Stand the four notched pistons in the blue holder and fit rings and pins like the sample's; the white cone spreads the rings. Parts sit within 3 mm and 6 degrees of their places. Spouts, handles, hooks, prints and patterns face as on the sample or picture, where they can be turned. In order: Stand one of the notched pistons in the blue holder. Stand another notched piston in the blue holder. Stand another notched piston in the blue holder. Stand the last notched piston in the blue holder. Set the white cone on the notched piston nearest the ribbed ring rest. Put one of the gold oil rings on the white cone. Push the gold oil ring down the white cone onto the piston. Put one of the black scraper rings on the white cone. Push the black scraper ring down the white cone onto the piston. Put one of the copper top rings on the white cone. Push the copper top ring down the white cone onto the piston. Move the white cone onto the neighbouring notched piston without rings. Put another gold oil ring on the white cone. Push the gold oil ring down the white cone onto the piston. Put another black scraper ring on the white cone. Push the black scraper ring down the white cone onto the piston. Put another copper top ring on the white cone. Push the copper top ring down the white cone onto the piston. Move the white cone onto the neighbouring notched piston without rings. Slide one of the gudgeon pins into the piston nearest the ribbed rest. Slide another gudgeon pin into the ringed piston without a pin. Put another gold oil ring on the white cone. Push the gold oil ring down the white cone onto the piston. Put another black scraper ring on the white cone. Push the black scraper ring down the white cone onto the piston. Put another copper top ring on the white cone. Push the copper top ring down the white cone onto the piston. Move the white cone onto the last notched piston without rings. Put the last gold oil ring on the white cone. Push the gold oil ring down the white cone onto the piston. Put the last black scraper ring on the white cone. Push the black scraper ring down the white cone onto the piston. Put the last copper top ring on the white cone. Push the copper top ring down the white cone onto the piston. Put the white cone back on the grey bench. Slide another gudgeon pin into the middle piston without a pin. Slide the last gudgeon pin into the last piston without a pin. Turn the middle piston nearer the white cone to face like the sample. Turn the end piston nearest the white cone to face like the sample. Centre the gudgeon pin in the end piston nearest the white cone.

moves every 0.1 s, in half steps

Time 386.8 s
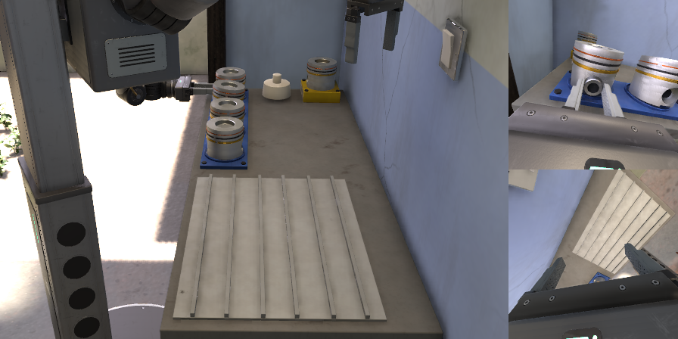C528 R555576503501600500429500430110e531499448 L471668705600501499499501400033e387615671

hold
L537500500
L539500500
L541500499
L545500500
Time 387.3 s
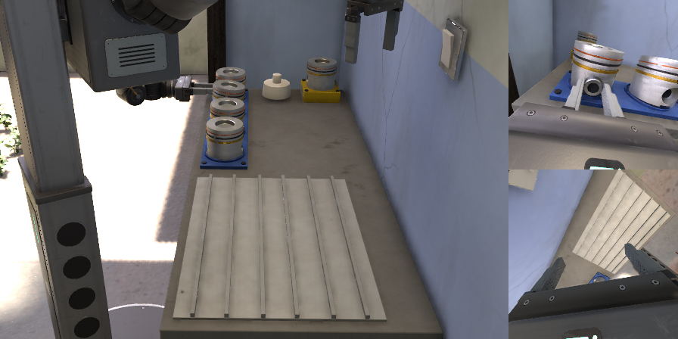C528 R555576503501600500429501430110e531499448 L471668705600501499499501400033e387615671

hold
hold
hold
R507502503
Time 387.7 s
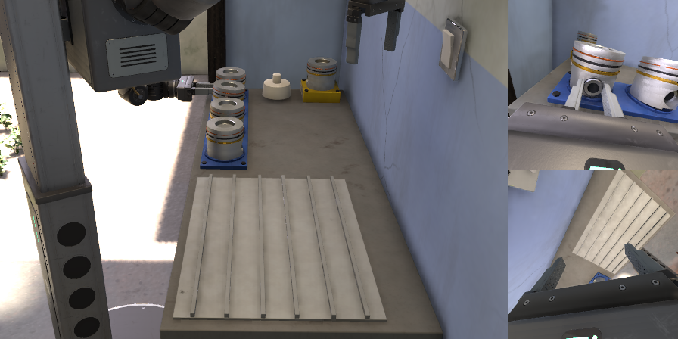C528 R555577503500600500429500430110e531499448 L472668705600500499499501400033e388616671

L529500500
L523500501
L516500500
L510500500
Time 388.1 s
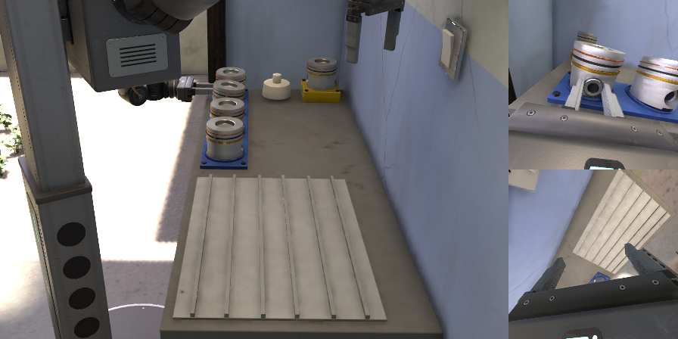C528 R556577503500600500429500430110e531499447 L472668705600500499499501400033e388616671

L506500501500500500510
L506500501500500500507
L506500501
R502502502
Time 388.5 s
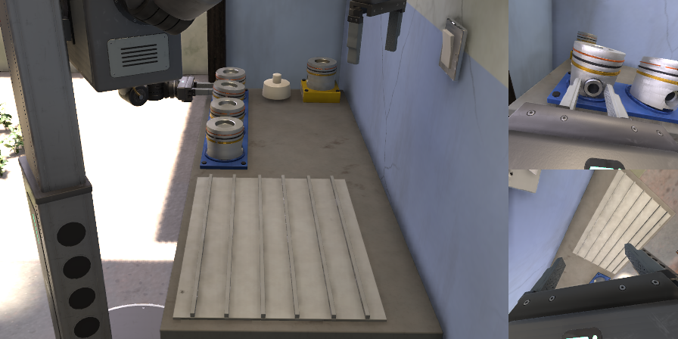C528 R556577503500600500429500430110e530499447 L473668705600500499499501400042e388616671

L502500502
L494500501
L484498501
L482498500498500500500
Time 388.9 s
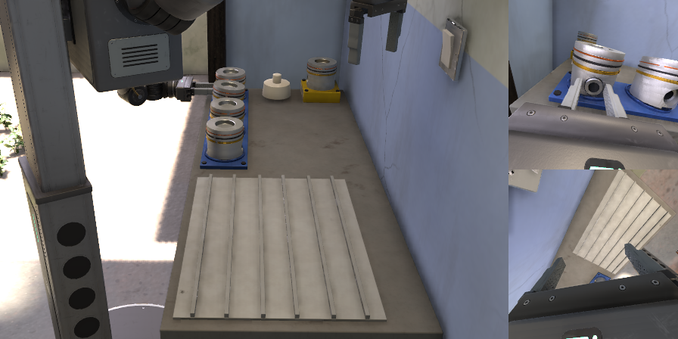C528 R556577503500600500429500430110e531499448 L472668705600500499499501400040e387615671

R498498498 L484500500
L490500500
R500500498 L498498498
L502498500
